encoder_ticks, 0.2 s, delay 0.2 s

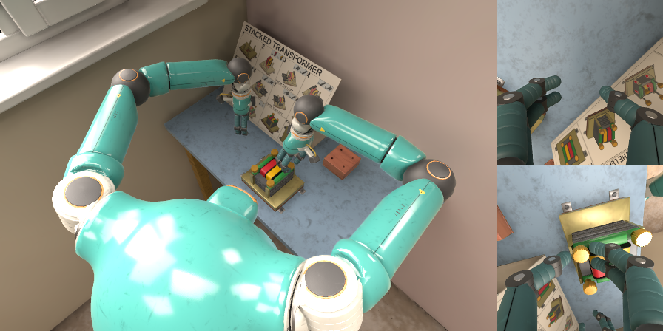R joints 82 46 -67 105 -91 86 110, 416 -72 115, -4 10 -99, -80 59 10, 24, tips 0 -20 145, 12 20 146, -12 22 147. L joints 90 42 -84 74 -86 78 60, 541 135 76, -1 0 -100, 98 18 -1, 49, tips 0 34 146, 12 -32 147, -12 -32 147. Torso joints 485. Base. Camera -96 -183 916, 48 24 -84, 37 -93 -6
2976,2576,1282,3240,1013,3028,3304,24,0,-20,145,12,20,146,-12,22,147,3072,2526,1091,2893,1069,2936,2736,49,0,34,146,12,-32,147,-12,-32,147,485,0,0,2048

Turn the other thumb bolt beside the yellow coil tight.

2979,2571,1280,3237,1013,3028,2678,26,0,-22,145,12,21,146,-12,22,147,3072,2526,1091,2893,1069,2936,2736,49,0,34,146,12,-32,146,-12,-33,147,485,0,0,2048
